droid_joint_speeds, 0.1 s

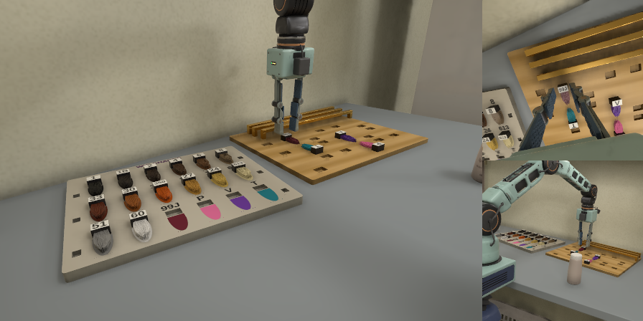R joints 11 51 -3 63 3 64 -7, 662 -136 54, 4 0 -100, -12 -99 0, 36. Torso joints 352. Base. Camera 156 405 275, 73 -56 -40, -62 -78 -4

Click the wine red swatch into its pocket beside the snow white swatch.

[0.00, 0.04, 0.00, 0.02, 0.00, -0.06, 0.00, 0.74, 0.000, 0.000, 0.000, 0.00]
